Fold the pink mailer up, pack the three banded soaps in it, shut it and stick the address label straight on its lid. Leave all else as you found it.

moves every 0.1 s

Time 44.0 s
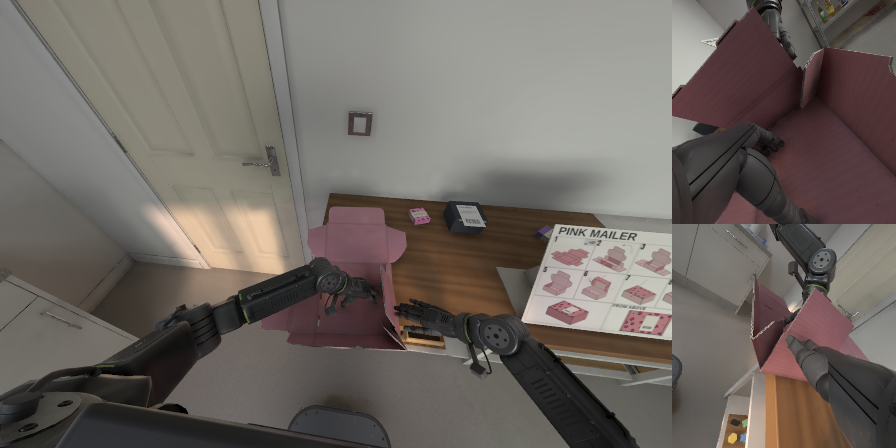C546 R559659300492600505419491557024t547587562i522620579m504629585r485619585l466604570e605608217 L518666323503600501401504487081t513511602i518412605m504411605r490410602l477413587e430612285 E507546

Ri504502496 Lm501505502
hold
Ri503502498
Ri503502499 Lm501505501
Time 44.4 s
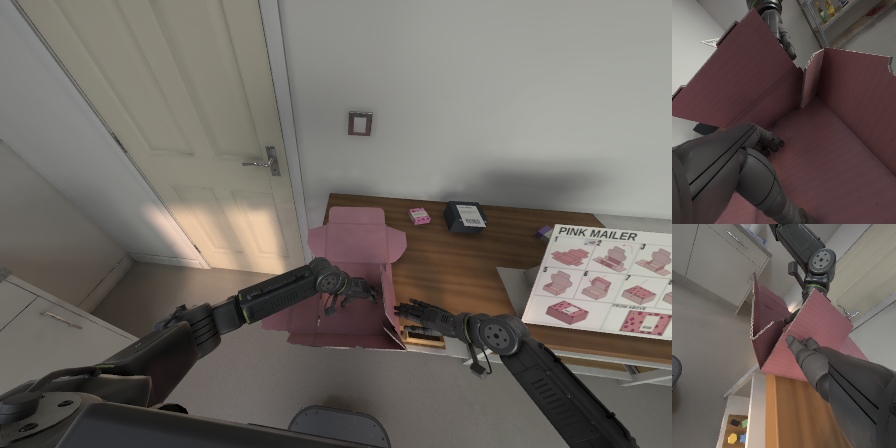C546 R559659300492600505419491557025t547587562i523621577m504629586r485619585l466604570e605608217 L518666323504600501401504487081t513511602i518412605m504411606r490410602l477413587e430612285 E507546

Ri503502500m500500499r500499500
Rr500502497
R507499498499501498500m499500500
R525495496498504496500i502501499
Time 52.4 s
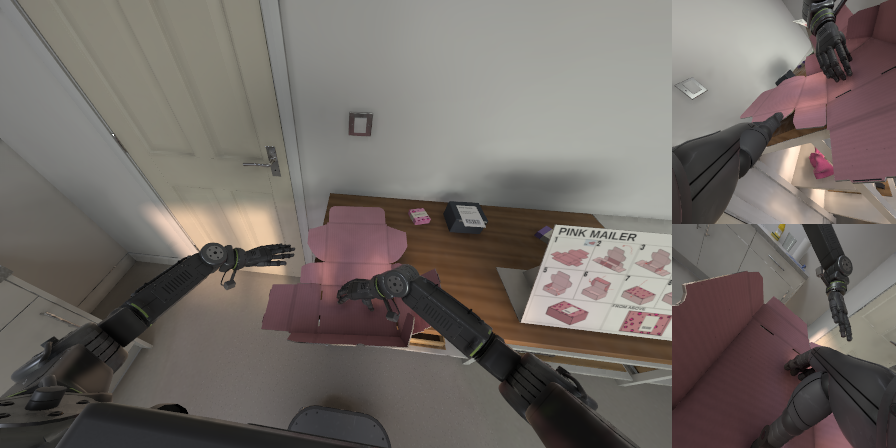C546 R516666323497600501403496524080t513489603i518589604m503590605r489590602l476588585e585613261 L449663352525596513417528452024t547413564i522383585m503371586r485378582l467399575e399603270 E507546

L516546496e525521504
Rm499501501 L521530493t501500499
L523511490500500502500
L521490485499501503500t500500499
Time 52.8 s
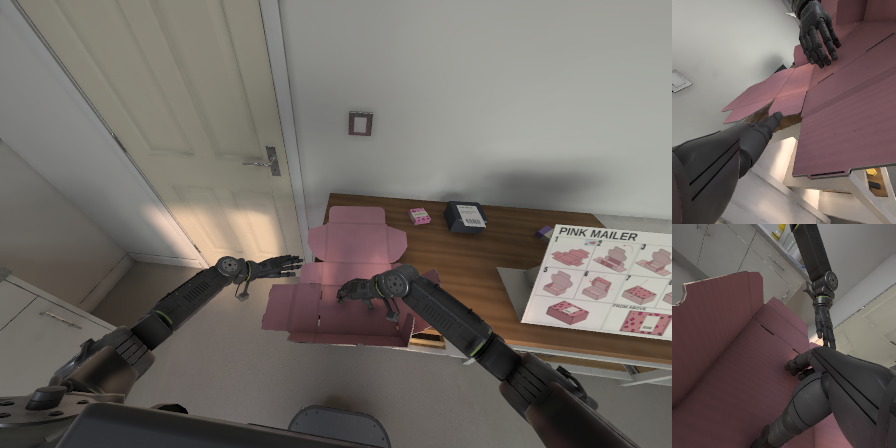C546 R515666322497600501403496524080t513489603i518589604m504590605r489590602l476588585e585613261 L454675350525596513417528452023t547413563i522382585m503371586r485378582l467399574e406608271 E507546

L515473482499501504500
L516466481498502504500
L520465482497502504500i501497496
L529470487497503505500t500500501
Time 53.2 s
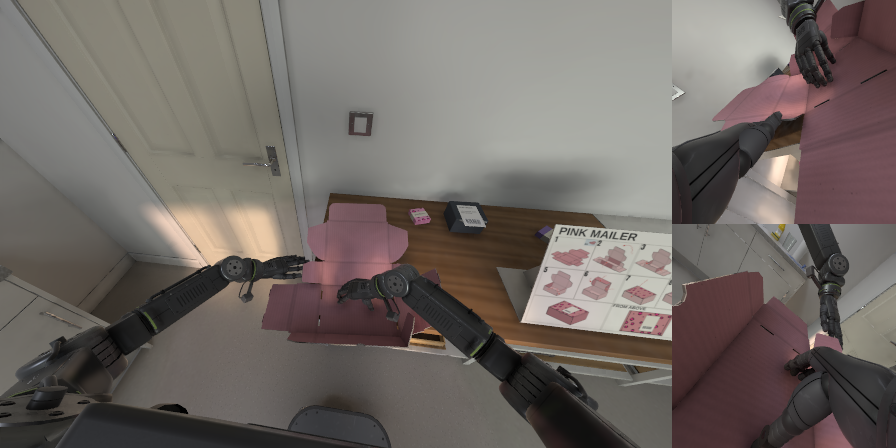C546 R516666323497600501403496524080t513489603i518589604m503590605r489590602l476588585e585613261 L461665343519598511415522453023t547413562i522383585m503371586r485378582l467399574e398602270 E507546

L536476491497503505500i501496495
L541486496496503506500i501496494
L543496501496503506500i502496494l500498498
L533502502497503505500i502496494m501500500
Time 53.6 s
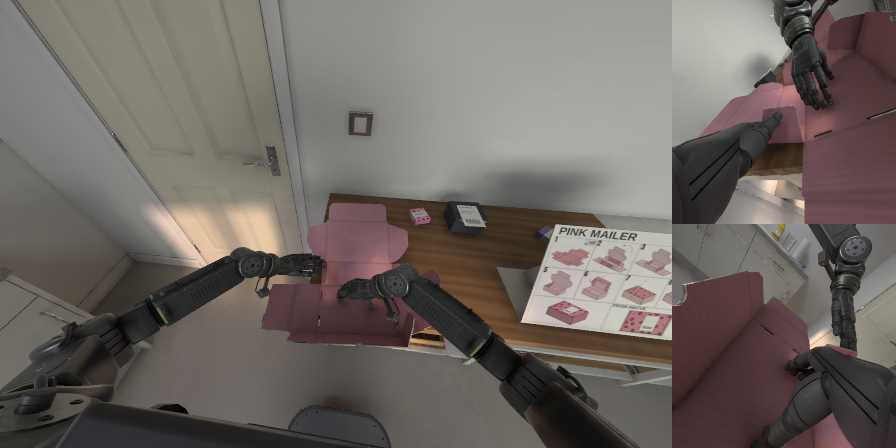C546 R515666323497600501403496524080t513489603i518589604m503590605r489590602l476588585e585613261 L474659341512599506412514455024t547413563i522381584m502372586r485378582l467398574e401602275 E507546

L519502502i501497496l500498498
Li500498497m502499499l500498498
Rt499503501 Li500499498m502499499
hold
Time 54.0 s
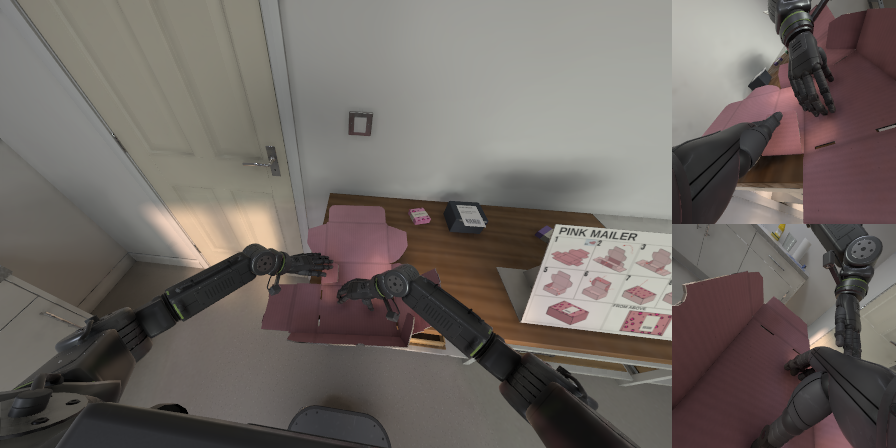C546 R515666322497600501403496524080t513489603i518589604m503590605r489590602l476588585e585613261 L478660341510599505411511457024t547413563i523381583m503371586r485378582l467396571e404603277 E507546

Li500498497
hold
L501501500
L501502500
Lm501500500
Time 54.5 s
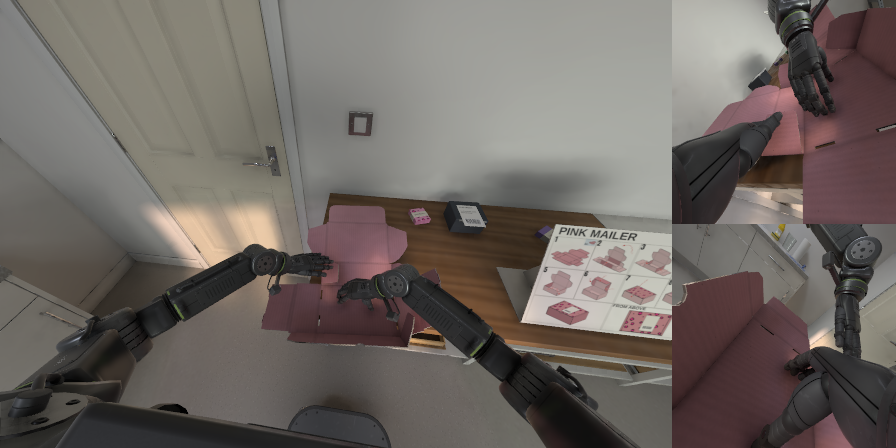C546 R515666323497600501403496524080t513489603i518589604m503590605r489590602l476588585e585613261 L479660342510599505411511457024t547413563i523381584m504371585r485378582l467396571e405603277 E507546

hold
hold
L477498499501499497500
L453496497503497494500
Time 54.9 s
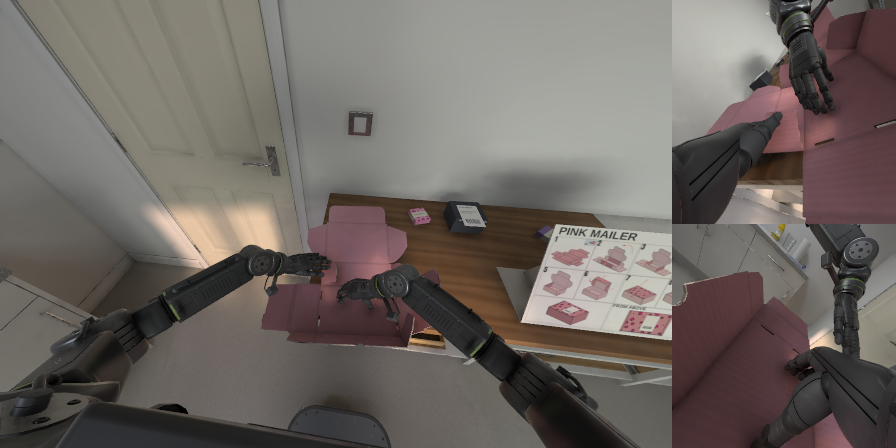C546 R515666322496600501403496524080t513490603i518589604m504590605r489590602l476588585e585613261 L474660341512599505411513456024t547413563i523381584m505371585r485378582l467396571e403603277 E507546

Rm499500501 L436497495503496494500
L435499490502496495500m499501500
L451501473499495500500
Rm499500501 L470502455497493505500m499500500
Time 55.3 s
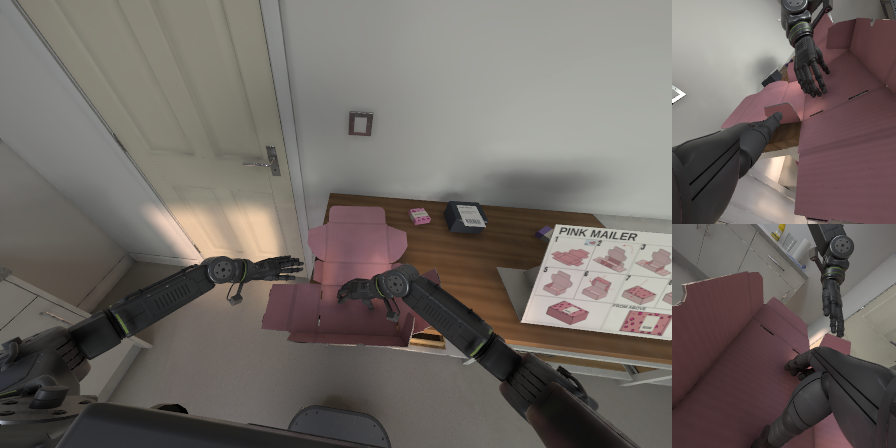C546 R516666323496600501403496524080t513489603i518589604m503590605r489590602l476588585e586613261 L455659335516598508415518451024t547413563i522381584m504372585r485378582l467396571e391595266 E507546

L486502440494492508500
L493501435493492509500
L495501433493492509500
L496501433493491509500
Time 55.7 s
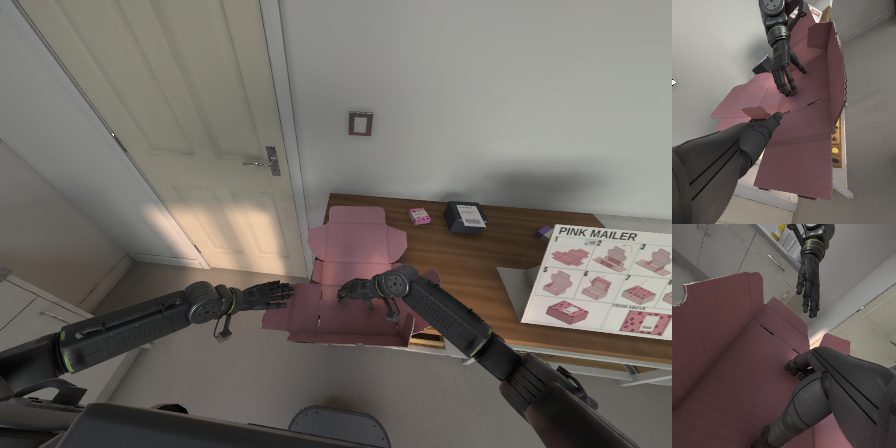C546 R515666323496600501403496524080t513489603i518589604m503590605r489590602l476588585e585613261 L451660312504600502419504442024t547413563i522381584m504371586r485378582l467396571e381585256 E507546

L496501433493491510500
L497501434493491510500
L500503435494493508500
L505506437495494506500
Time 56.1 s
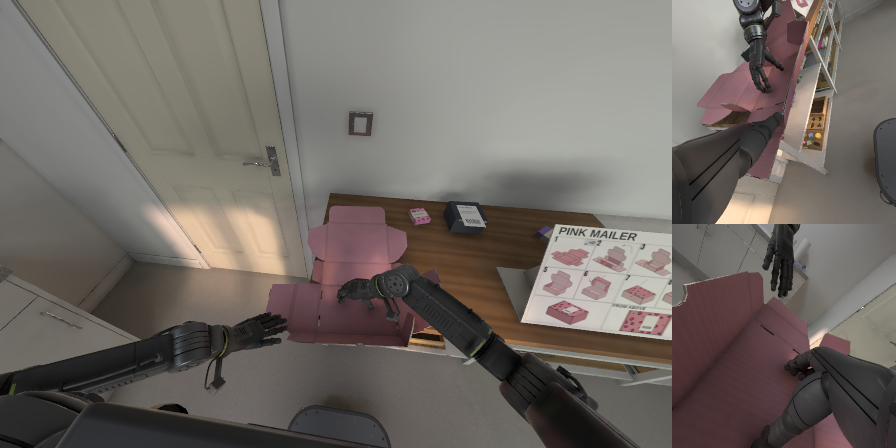C546 R515666323496600501403496524080t512489603i518589604m503590605r489590602l476588585e585613261 L450660291495600495425493434024t547413563i522381584m504371586r485378582l467396571e377579246 E507546

L515510441
L524511450
L529506473499501501500
L528497500499503501500
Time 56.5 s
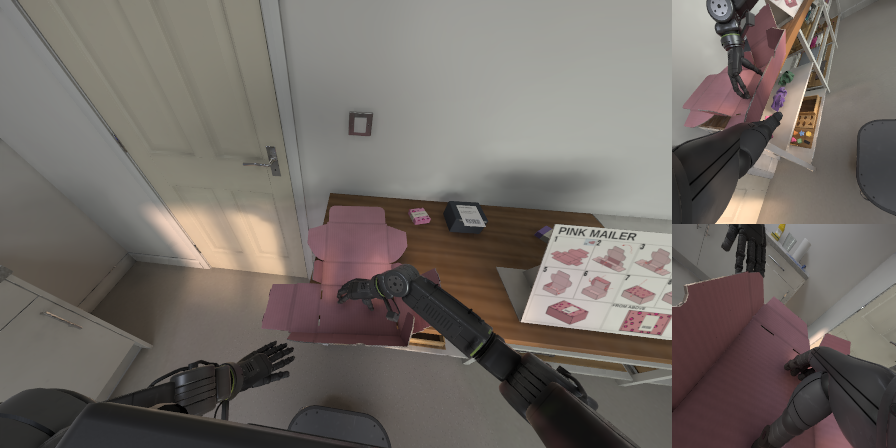C546 R516666323497600502403496524080t512490603i518589604m503590605r489590602l476588585e585613262 L458664274492599492427489433024t547413563i522381584m504371586r485378582l467396571e380586236 E507546

L515488523499505500500
Rt500503501 L503483535499507500500
Rm500500501 L500481541500511500500
Rt500503501 L505482542500515500500
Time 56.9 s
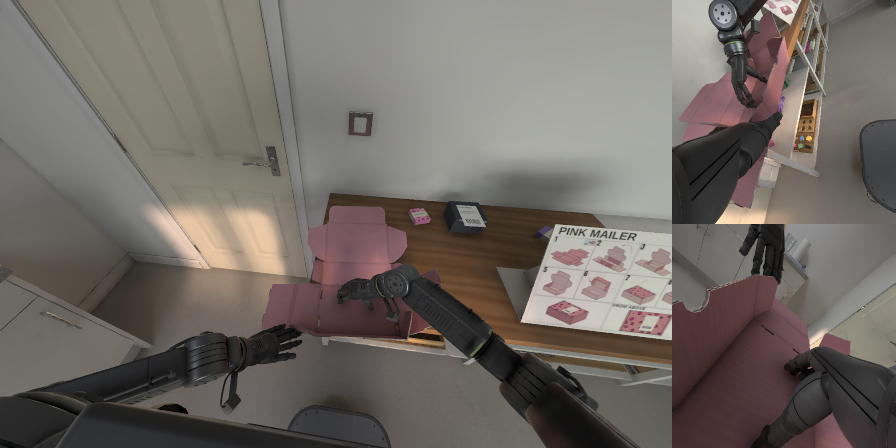C546 R516666323497600502403496524080t512490603i518589604m503590605r489590602l476588585e585613261 L460658285490599493420488441024t547413563i522381584m504371586r486379583l467396571e381588243 E507546

L515484541500518500500
Rt500503501 L522487536500520499500
L520491524500515499500
hold
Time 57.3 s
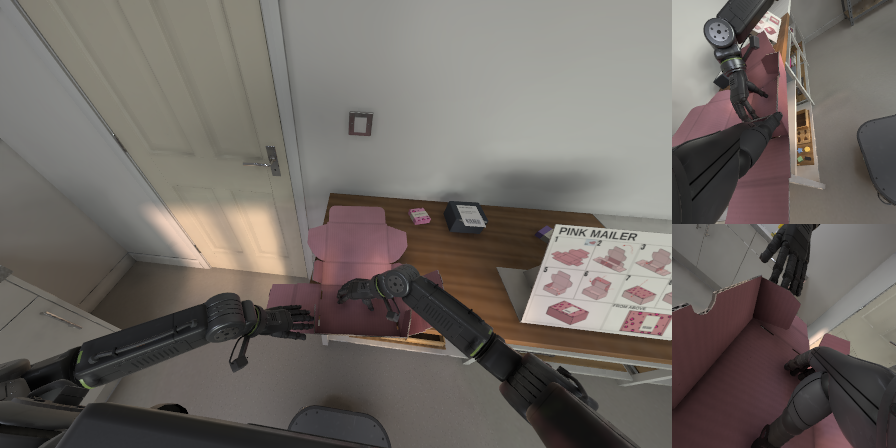C546 R515666323496600502403496525080t513489603i518589604m503590605r489590602l476588585e585613261 L466654296489599494410488458023t547413563i522382585m503373588r485378582l467396571e385593255 E507546

Li500498497m500497497
Li500496495m500499499
L501500500
L497500500i501496494
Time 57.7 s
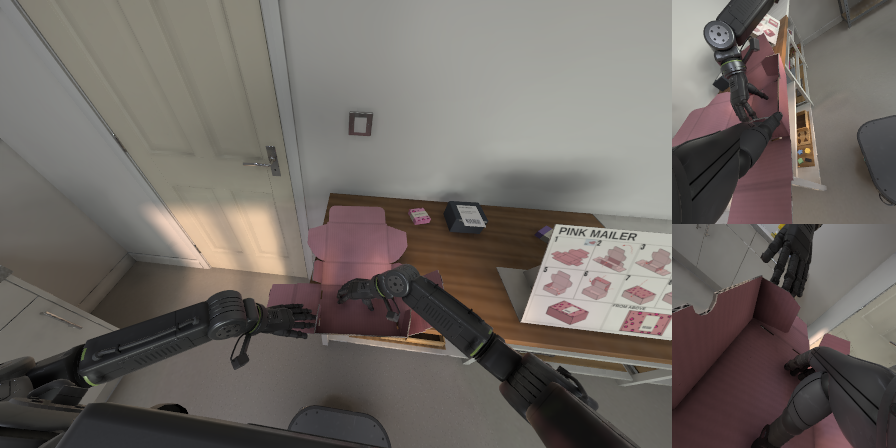C546 R516666323496600502403496524080t513489603i518589604m503590605r489590602l476588585e585613261 L466654297489599495409488460023t547413563i522383586m503372586r485378582l467396571e386593256 E507546

Rm500500501 L477500499501502499500i501496494m501499499
Rt500503501m499500500 L457502497501504497500i501496493
Rm499500500 L453513492502501496500i500499499
Rm500499500 L462527486503496495500
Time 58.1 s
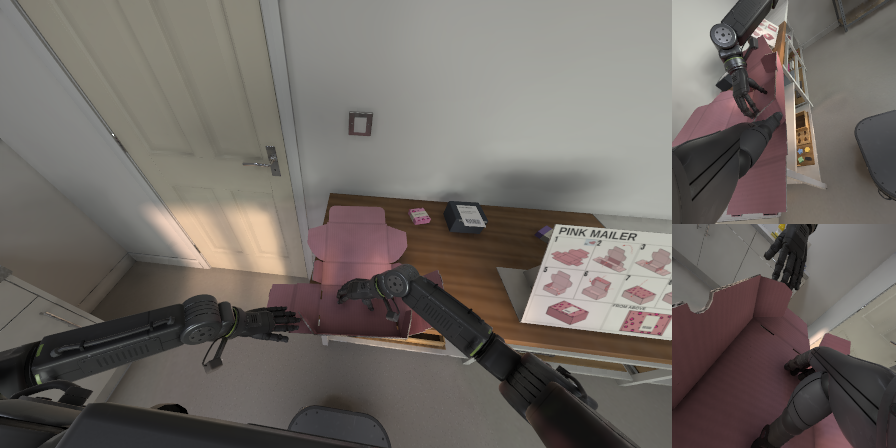C546 R516666323497600501403497524080t513489603i518589604m503590605r489590602l476588585e585613261 L454656295493600497408492461025t547413563i522380583m504371585r485378582l467396571e379580254 E507546

L481541477503491494500i500500499
Rt500504501m500500501 L496550472504488493500
L505552471505486492500m500501500
L508549474506486491500i500500499
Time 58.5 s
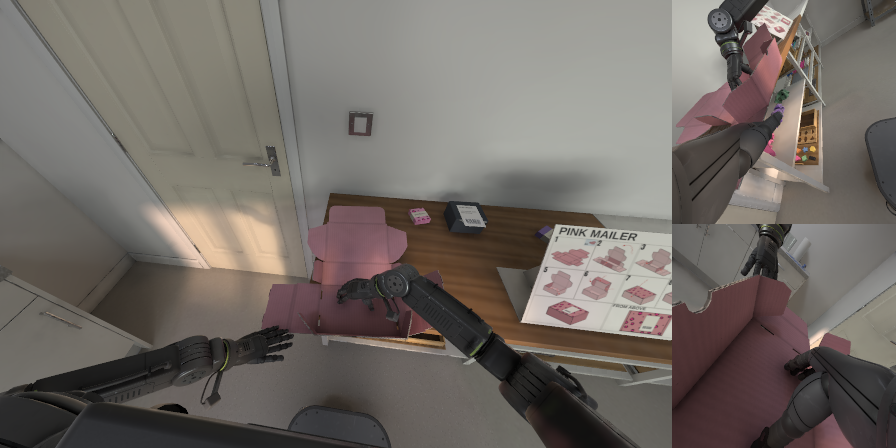C546 R516666323497600501403497525080t513489603i518589604m504590605r489590602l476588585e585613261 L452673286503600502415503448023t547413563i522382585m504372586r485378582l467396571e379584245 E507546

L510537482509486489500i500500499
L511526491511487487500i500500499
L512518497513488486500i501496495m500500501
L512515500513488486500
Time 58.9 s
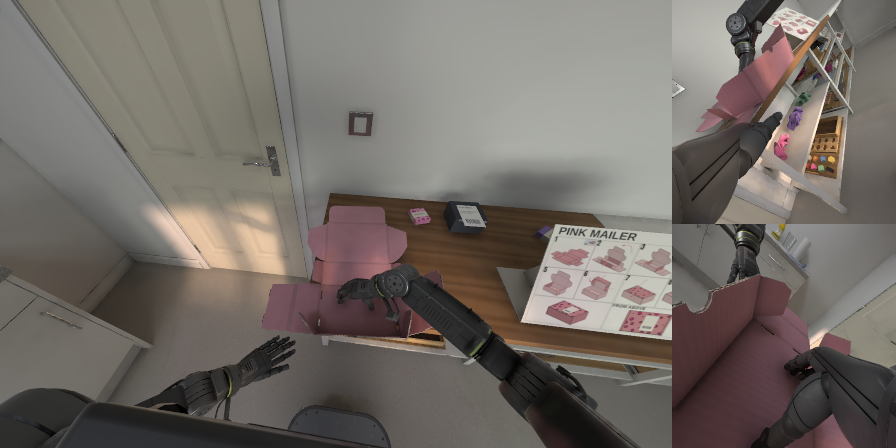C546 R516666323497600501403497525080t513489603i518589604m503590605r489590602l476588585e585613262 L456683283518597516426524437023t547413563i522383586m504371586r485378582l467396571e387596228 E507546

L513514501513488486500m499500500
Rt500505501 L512513503513488486500i500497496
L510509513510491490500
Rm499499502 L506500524
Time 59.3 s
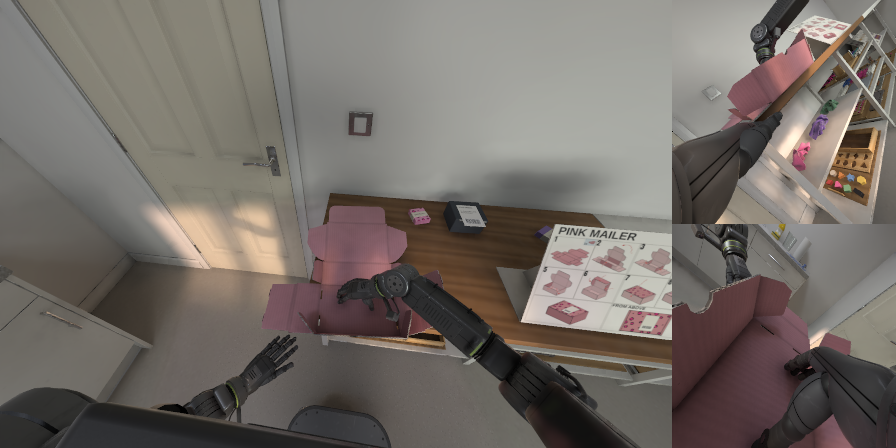C546 R516666323497600501403497525080t512489603i518589604m503590605r489590602l476588585e585613262 L460686285529591531439543433024t547413563i522382585m503372585r485378582l467396571e398605218 E507546

Rt501506502 L500484524499499501500
Rt501506502 L495470518494502505500
Rt501507502 L494463513489504510500
L496463513486505513500m500499499
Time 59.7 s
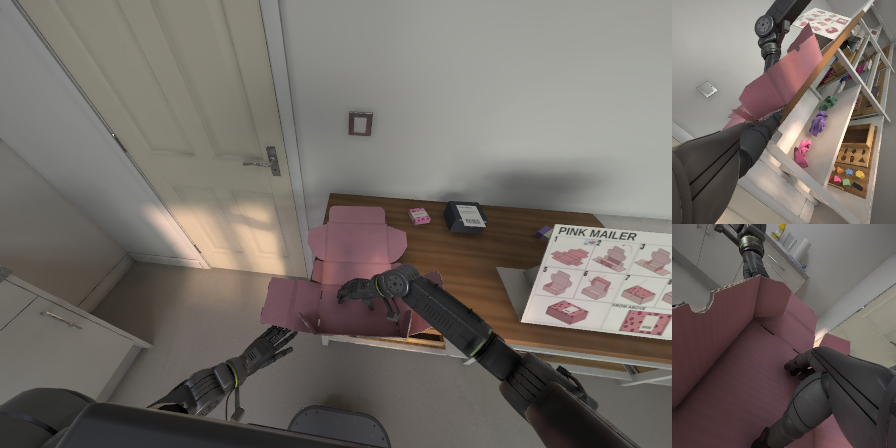C546 R516666323497600502403496524080t512490603i518589604m503590606r489590602l476588585e585613262 L459677292523594524435533432023t547413563i522382585m504373587r485378582l467396571e393601222 E507546

Rm500498501 L499465515484505515500
Rt501507502 L502466517484505515500e482486537
L504466519485506515500m500498498
Rt501508502 L508467518487507514500
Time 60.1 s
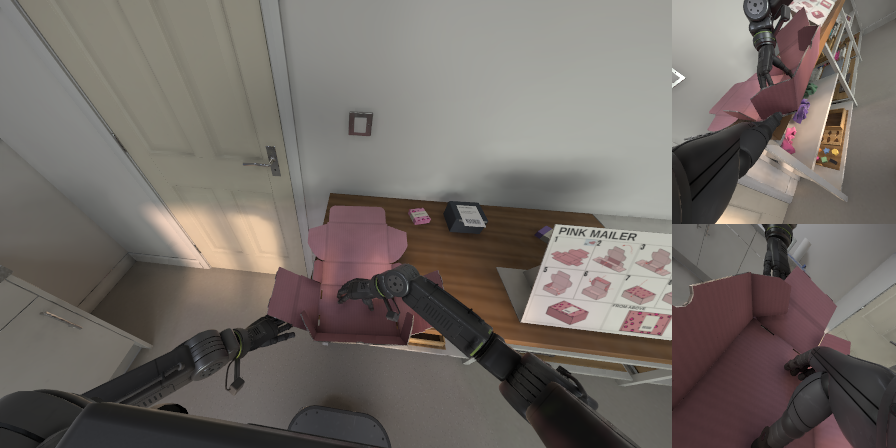C546 R516666323497600502403496524080t513490603i518589604m503590606r489590602l476588585e585613262 L458667297508599507428510431023t547413563i522382585m504372586r485378582l467396571e386596234 E507546

L518471517494510508500
Rm500498500 L529477515500514500500
L539487512504515494500i501495494
L542496509504513493500i502494492
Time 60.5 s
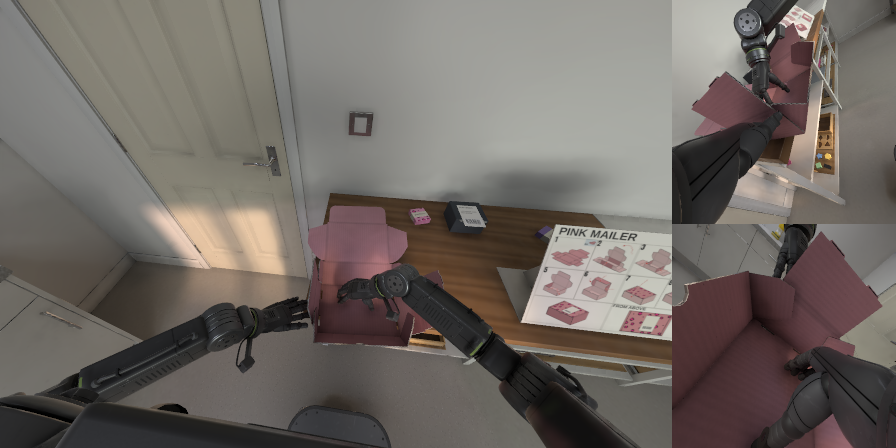C546 R516666323497600501403497525080t513489603i518589604m503590605r489590602l476588585e585613261 L469659302504600503417505444023t547413563i521384587m504371586r485378582l467396571e388598246 E507546

Rt501509502 L531500505503508495500
Rt501508502m501498501 L517501502i503494492
Li504494491
Rt501507501 Li504495491
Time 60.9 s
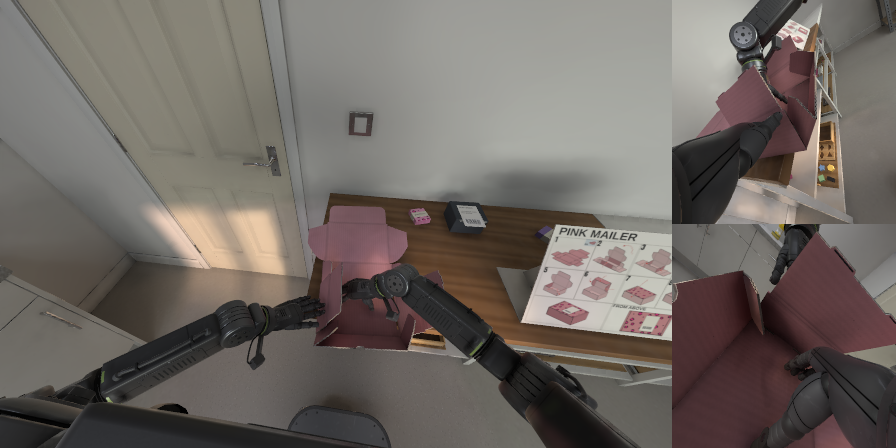C546 R516666323497600501403497525080t513489603i518589604m503590605r489590602l476588585e585613261 L474659303508600504415509448023t547413563i520382584m503372586r485378582l467396571e392603248 E507546

R501507498t500506501m500497502 L502500499i505495492
Li505497493
Rt500504500m500497502
hold
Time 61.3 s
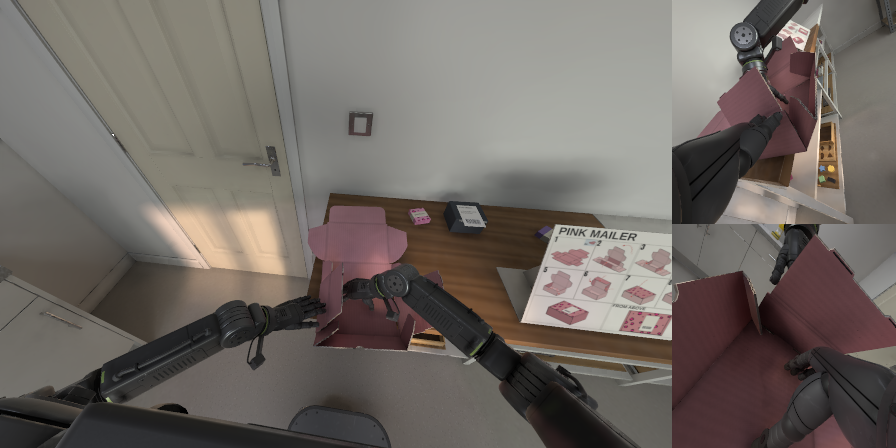C546 R516666323497600501403497525080t513490603i518589604m503591605r489590602l476588585e585613262 L475659303508600505415510448025t547413563i522379578m504371585r485378582l467396571e391603248 E507546

Li504498497
Li504498498
hold
Rm500496501 L497500499i504499499
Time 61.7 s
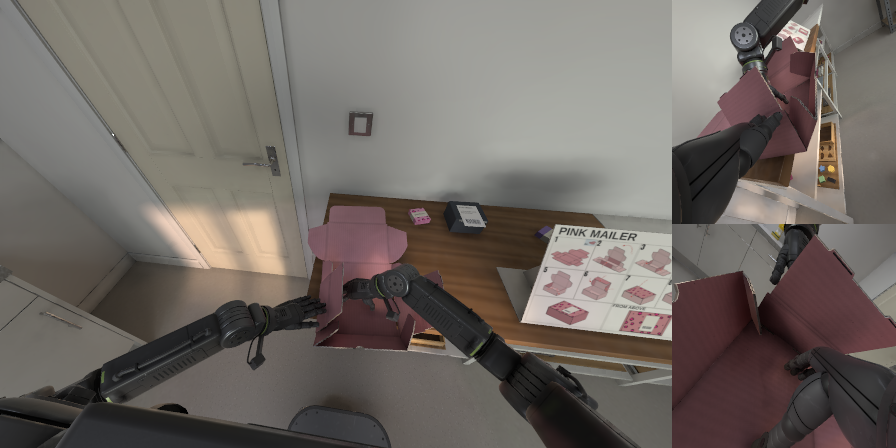C546 R516666323497600501403497525080t513489602i518589604m503591605r489590602l476588585e585613261 L475659303508600505415510448025t547413563i522379578m504371585r485378582l467396571e392603248 E507546

Rt500505501 L481497499498498503500
L465494499497496505500i504499500
L459491505497502505500
Rm500495502 L462490513498511504500
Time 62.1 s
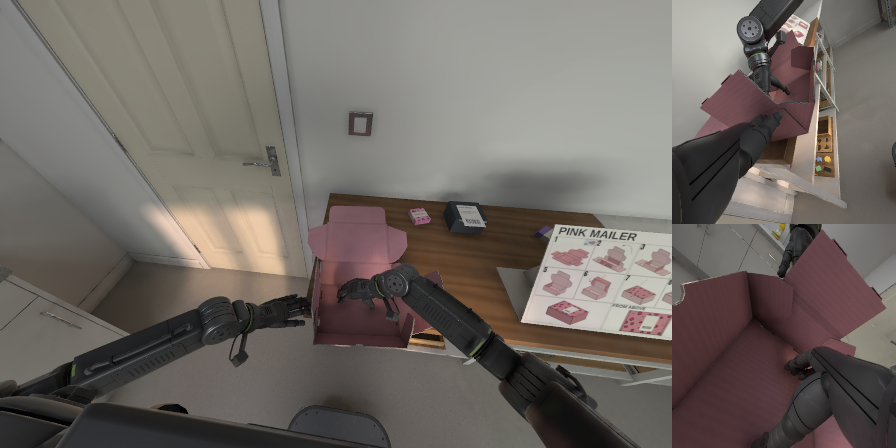C546 R516666323497600501403497525080t513489602i518589604m503591605r489590602l476588585e585613262 L463656304504600502414505448026t547413563i526378578m504371585r485378582l467396571e385594249 E507546

L466489520499517503500
L468489522499519503500i498501503
L469489522499519502500i497501503
L472489520499518502500
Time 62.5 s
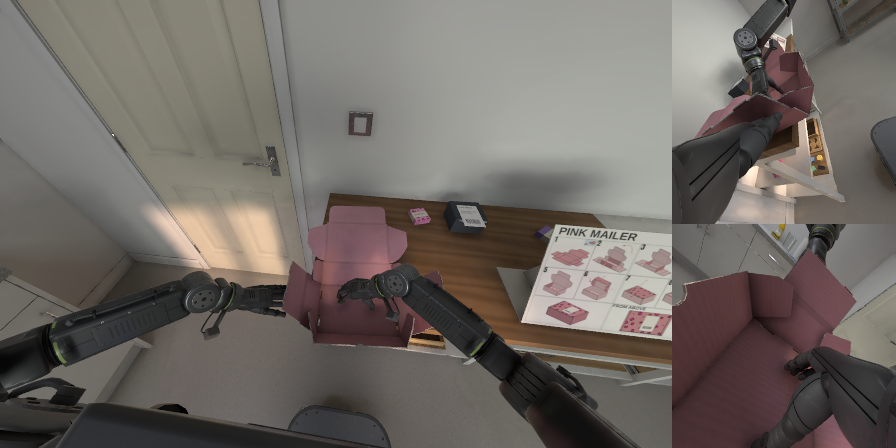C546 R516666323497600501403497524080t513489602i518589604m503590605r489590602l476588585e585613261 L452653311501600500405501470026t547413563i524379580m504371585r485378582l467396571e380582257 E507546

L481492514499513501500i498501501
Rm500494501
hold
hold
Rt499505501m500494502 Li500501500
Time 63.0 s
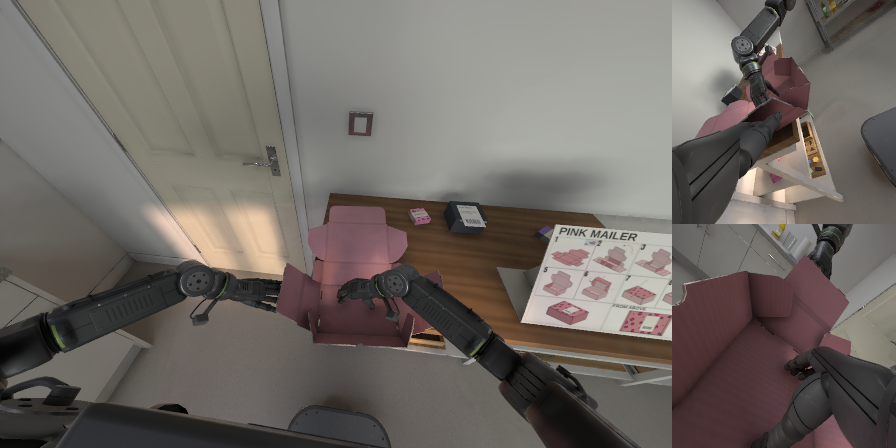C546 R516666323497600501403497524080t513489602i518589604m503590605r489590602l476588585e585613261 L448651314501600500403500478024t547413563i522381584m504371585r485378582l467396571e380580259 E507546

hold
Li500497497
hold
hold
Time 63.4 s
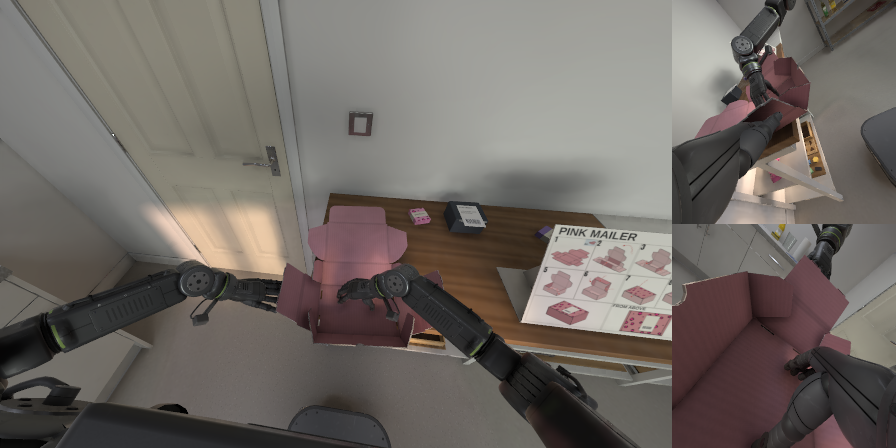C546 R516666323497600501403497524080t513489602i518589604m503590605r489590602l476588585e585613261 L448651314500600500403500478024t547413563i522382585m504371585r485378582l467396571e380580259 E507546

Li500500499
Li500500499
Li500498498
Rm501493502 Lt504502501i500499499m500501501
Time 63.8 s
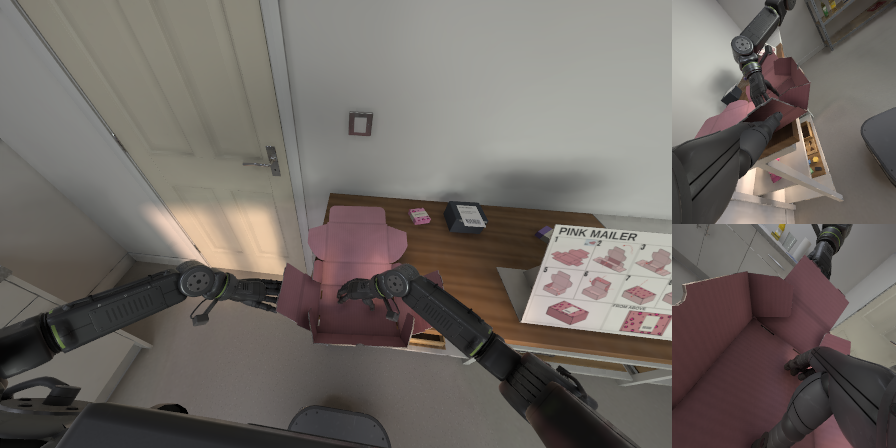C546 R516666323497600501403497525080t513489602i518589604m503590605r489590602l476588585e585613261 L448651314500600500403500478024t547413563i522381584m504371585r485378582l467396571e380580259 E507546

Lt517518511i499506507m499507507r500502503
Lt517543526i497518515m499519514r502510509l501503504
Lt496565537i496526518m499527516r503517514l504506507
Lt459575531i497519512m500527512r503525515l507512511
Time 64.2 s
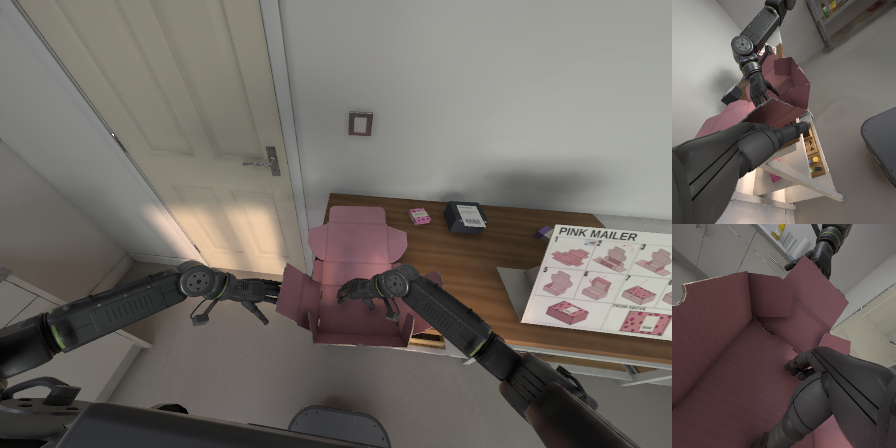C546 R516666323497600501403497525080t513489602i518589604m504590605r489590602l476588585e585613261 L448651314500600500403500478046t563452589i519398598m503390599r487388591l468399575e380580259 E507546

Lt455557516i498513507m500520506r502515509l508512511
Lt465534501m500511502r501514506
Li500503501l503505503
Rm500493501 Lt492505498
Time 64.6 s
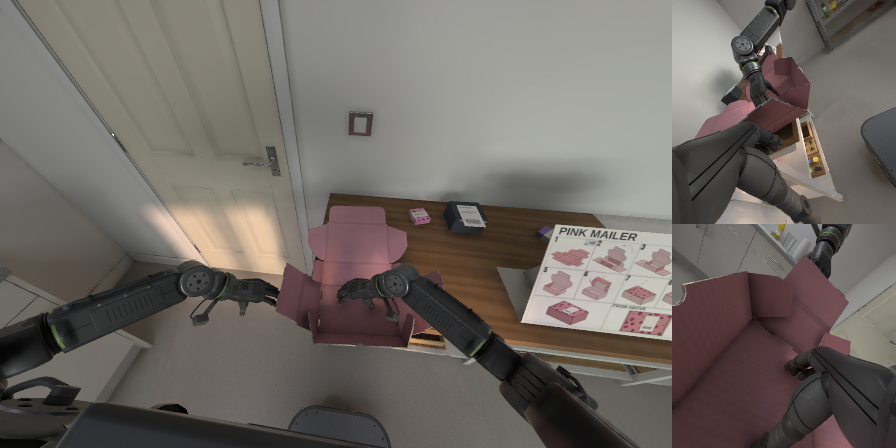C546 R516666323497600501403497525080t513489602i518589604m504590605r489590602l476588585e585613261 L448651314500600500403500478081t518508604i517410604m503409605r489407601l476412586e380580259 E507546

hold
hold
Rt499505501 L495485507501500498500t500492501i500508501m500504500r500504500l500504502
L491470515501499496500t500486501i500514501m500510500r500510500l500509504
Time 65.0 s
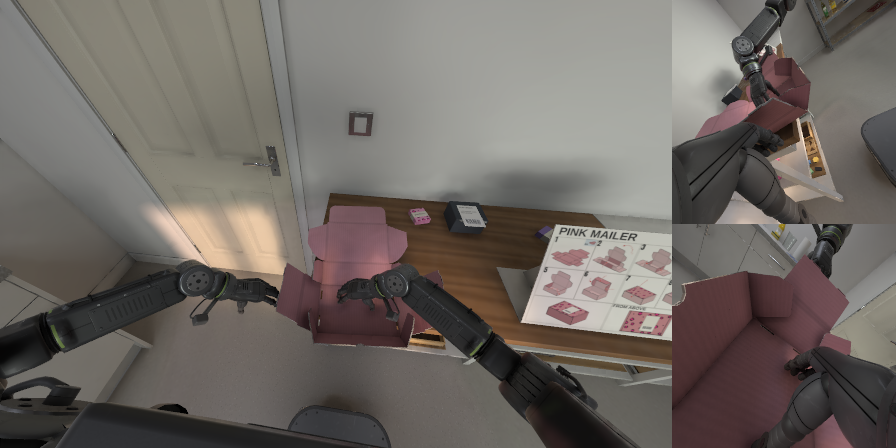C546 R516666323497600501403497525080t513489602i518589604m503590605r489590602l476588585e585613261 L448650314501600500403501478081t512508604i518413605m503411605r489411602l477416588e380580259 E507546

L490460522502498494500t500484501i500515501m500512500r500511500l500511504
Rm500493502 L494460525502498493500t500487500i500513500m500512500r500511500l499512502
L502463529502498491500t500489500i500511500m500512500r500511500l499504500
L510467532502499490500t500494500i500505500m500512500r500511500
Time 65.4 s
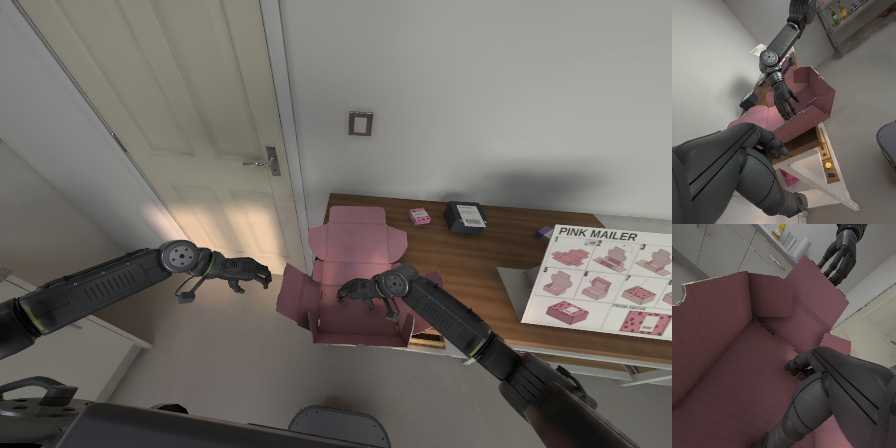C546 R516666323497600501403497525080t513489602i518589604m503590605r489590602l476588585e585613261 L445638322508600502403508476052t513492604i518430605m503425605r489424602l477431593e378575261 E507546

L516470535503498490500t500498500i500501500m501500500r500508500l500501499
Rt499505501m501492502 L520472535503498490500t501486498i500507499m500501499r500505500l500503500
L523475535503498491500t500499500i500502500m500503500l500502500
L526480533502499492500t500492499i500505500m500505500l500501500
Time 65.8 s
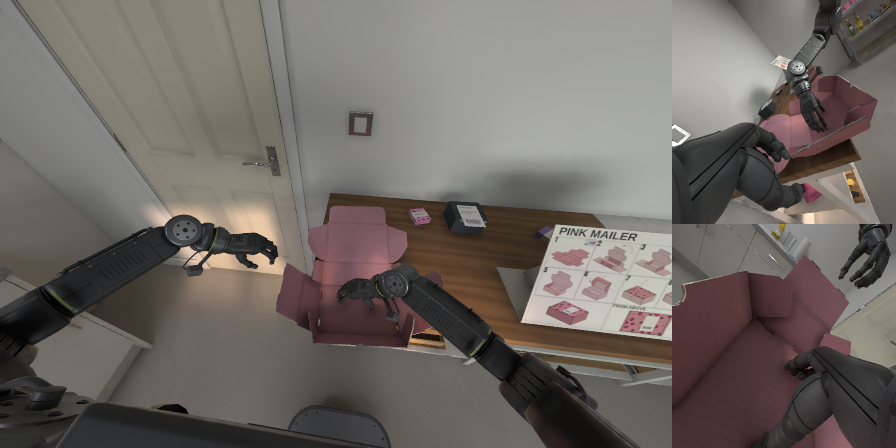C546 R516666323497600501403497525080t513489602i518589604m503590605r489590602l476588585e585613261 L452626336521598505406522474034t513481604i518437605m503431605r489434602l477433592e383582267 E507546

L533492529502500494500t500505501i500498501m500504501
L538504524501502497500i500498500m500502500
L542513519501502499500
Rt498505501 L543517516501502501500t500502500
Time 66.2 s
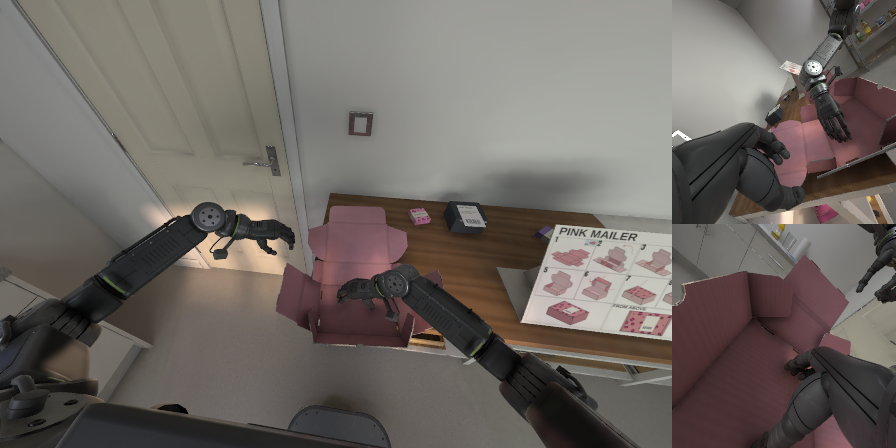C546 R516666323497600501403497525080t513489602i518589604m503590605r489590602l476588585e585613261 L463625344527596506407527476037t513485605i518436605m503435605r489434602l477433592e393591276 E507546

L542523513501502501500
L539528509500502501500
L533535503
L526538498
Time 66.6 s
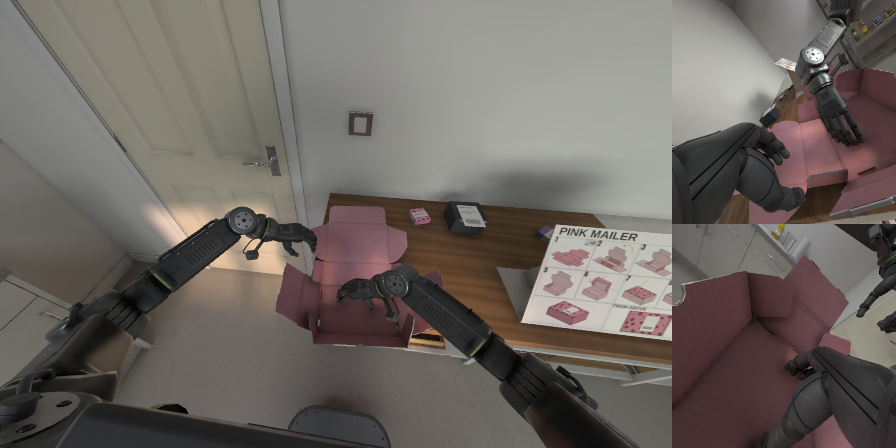C546 R515666322497600501403497525080t513489602i518589604m504590605r489590602l476588585e585613261 L478635349526596505406526478038t513486605i518435605m503435605r489435602l477433592e404598283 E507546

L516529496
hold
L502504499501500500500
hold
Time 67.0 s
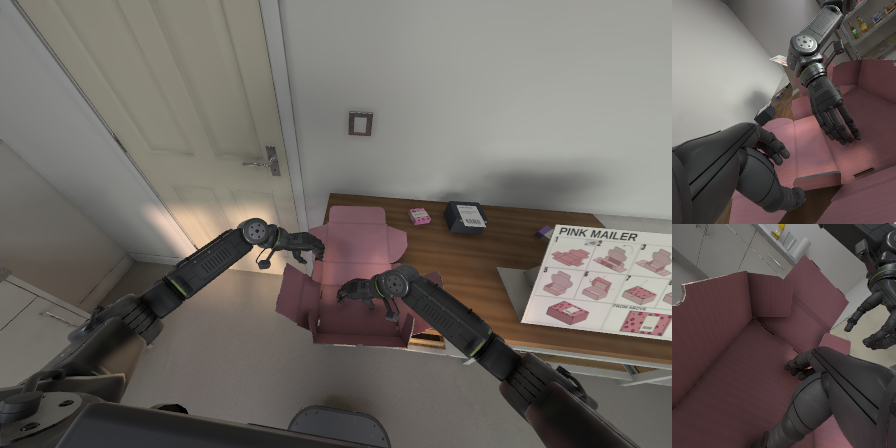C546 R515666322497600501403497525080t513489602i518589604m503590605r489590602l476588585e585613261 L482642348526596505406526478038t513486604i518435605m503435605r489435602l477433592e407601283 E507546

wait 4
Rm500492503
hold
hold
hold
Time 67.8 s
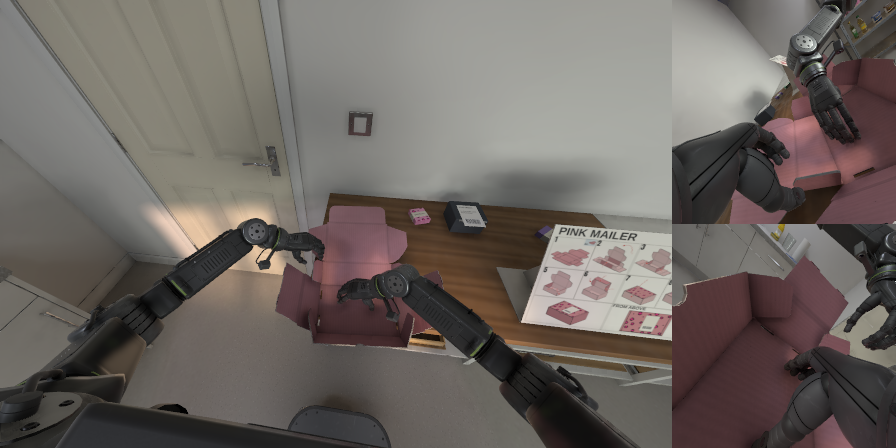C546 R515666322496600502403496525080t513489602i518589604m503590606r489590602l476588585e585613261 L482642348526596505406526479038t513486604i518435605m503435605r489435602l477433592e407601283 E507546

hold
Rm500492501
hold
hold
hold
Rm501492501
hold
hold
hold
hold
Rm501491502
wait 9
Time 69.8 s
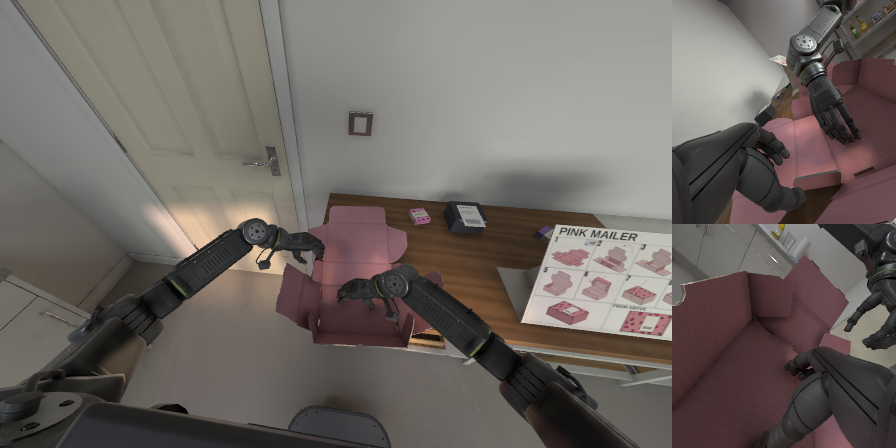C546 R515666322497600501403497525080t513489602i518589604m503590605r489590602l476588585e585613261 L482642348526596505406526479038t513486604i518435605m503435605r489435602l477433592e407601282 E507546

L502509499
Rm500491502 L504519498
L505525497
L505525496
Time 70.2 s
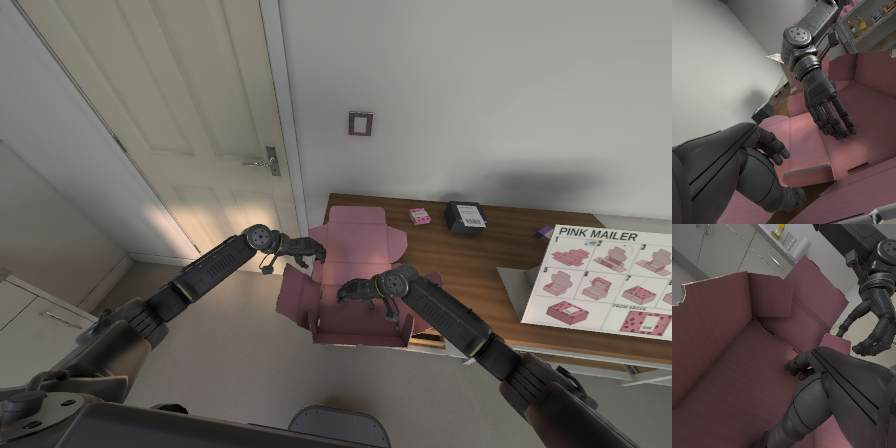C546 R515666322497600501403497525080t513489602i518589604m503590605r489590602l476588585e585613261 L483647348526596505406527479038t513486604i518435605m503435605r489435602l477433592e409603282 E507546

L504517497
L502509498
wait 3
Rm501491502
Rt499505501
hold
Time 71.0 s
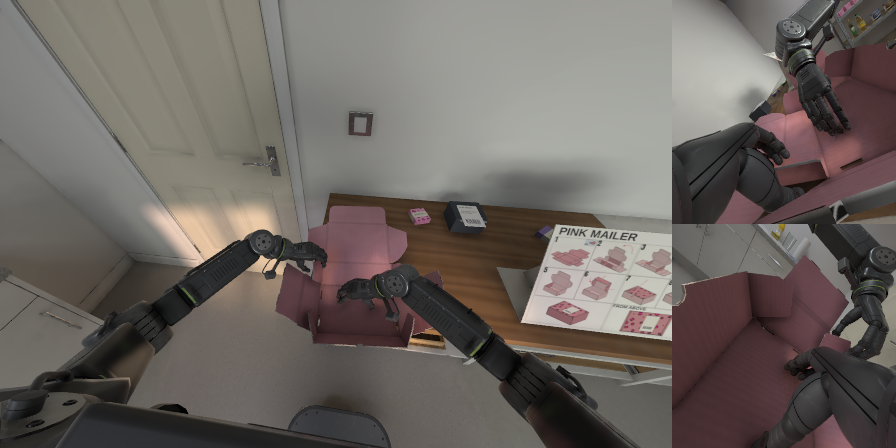C546 R515666322497600501403497525080t513489602i518589604m503590605r489590602l476588585e585613261 L484652347526596505406526479038t513486604i518435605m503435605r489435602l477433592e411605281 E507546

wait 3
Lt500499500m500501500
Lt501489500i501504501m499504501
Lt501486499i501509498m500509497
Lt501486499i501509498m500509497
Rm501490503 Lt501486498i500509498m500509497
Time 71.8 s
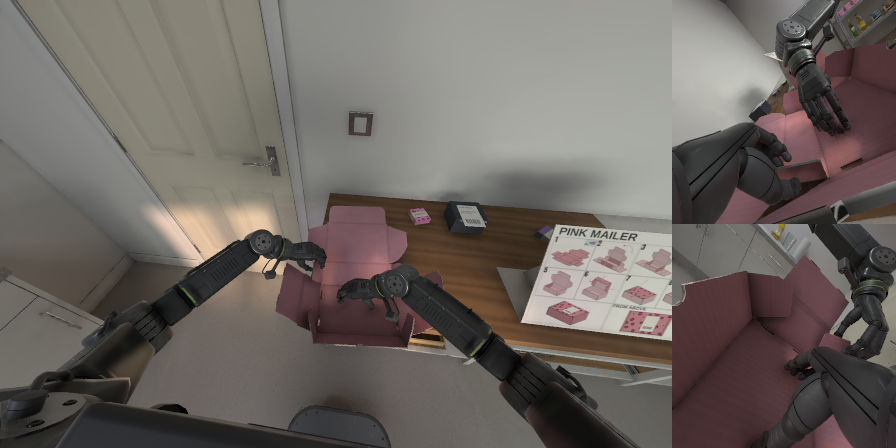C546 R515666322497600501403497525080t513489602i518589604m503590605r489590602l476588585e585613261 L484652347526596505406526479021t514475604i519442604m503442604r489435602l477433592e411605281 E507546

Lt502487497i500509497m500508496
Lt502488497i499509497m500508496
Lt502487497i499508497m501508496
Rm500490502 Lt501486496i499508497m501508496
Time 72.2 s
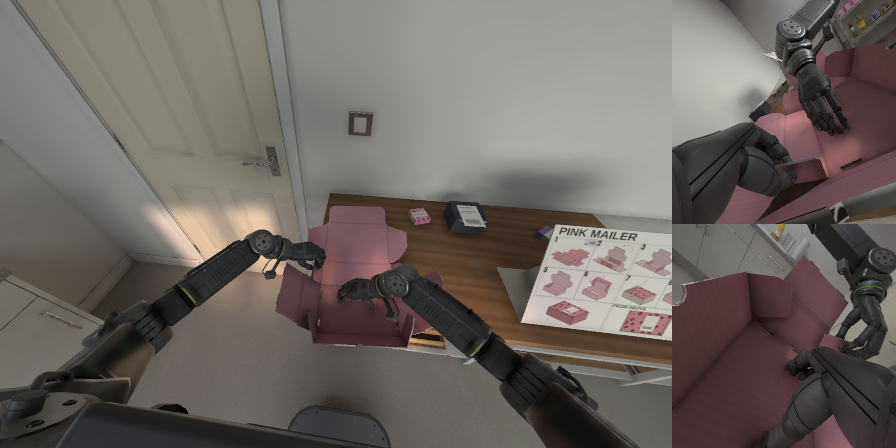C546 R515666323496600502403496525080t513489602i518589604m504590606r489590602l476588585e585613261 L484652347526596505406526479002t515465603i518453601m503448601r489435602l477433592e411605281 E507546

Rm500490501 Lt501483493i499508496
Lt501483493
Lt501482492
Rm501491501 Lt501482492
hold
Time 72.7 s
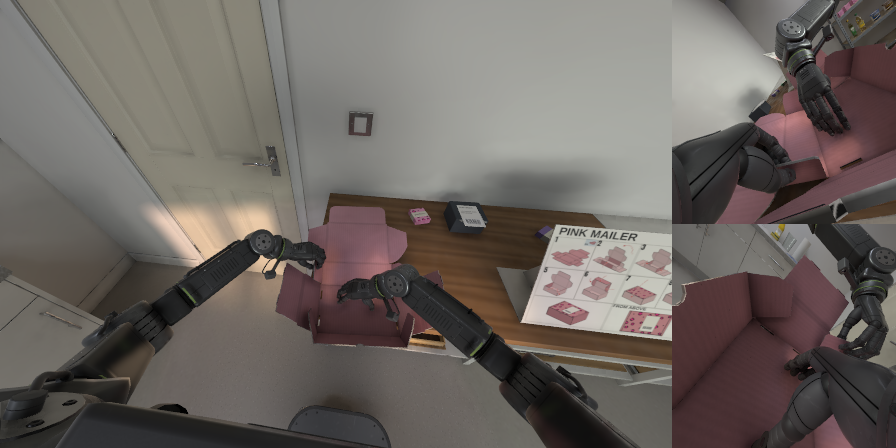C546 R515666322497600501403496525080t513489602i518589604m503590605r489590602l476588585e585613261 L484652347526596505406526479000t513463604i517453601m504448601r489435602l477433592e411605281 E507546

hold
hold
L503497492500500501500
L505495483500502502500
L506495477499504504500
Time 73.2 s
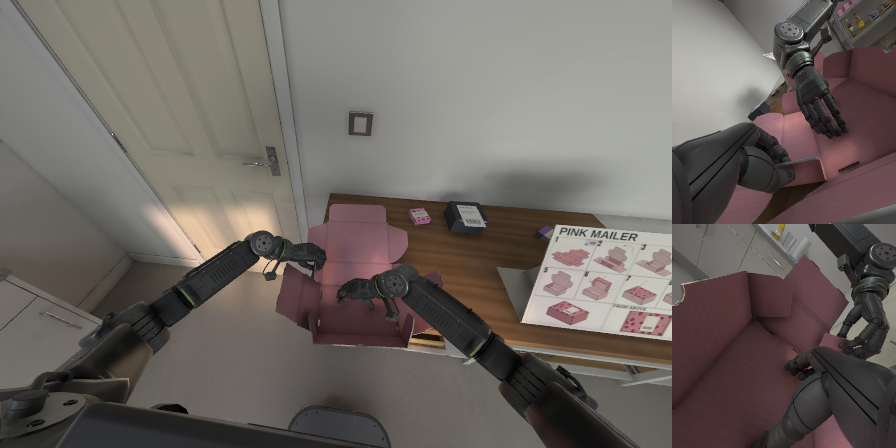C546 R515666322497600501403497525080t513489602i518589604m504590605r489590602l476588585e585613261 L485651345525597505406526479000t513463604i517453601m504448601r489435602l477433592e409605280 E507546

Rt498505501m500491502 L506497475498506507500
L507500475498507508500
L507503475498507509500
L507507475498508509500
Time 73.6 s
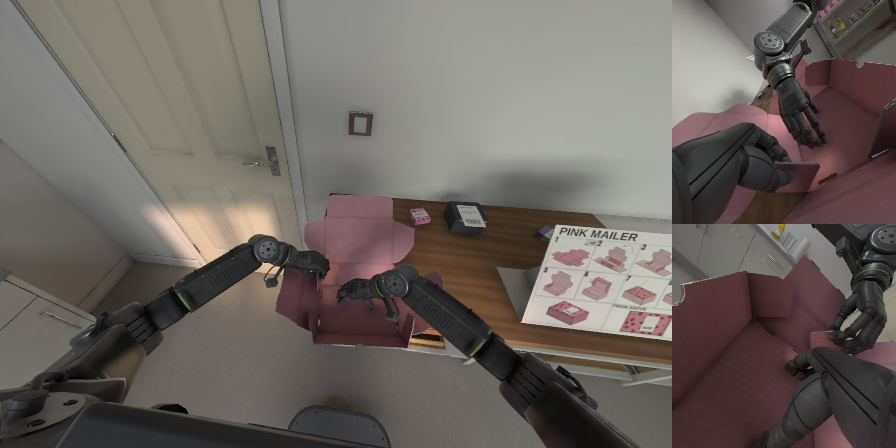C546 R515666322497600501403497525080t513489602i518589604m503590605r489590602l476588585e585613261 L487651336516599502402516487000t510463603i517453601m504450600r489435602l477433592e408604280 E507546

L506510476499508509500
L504514477499508509500
L503515479499508509500
L502512485
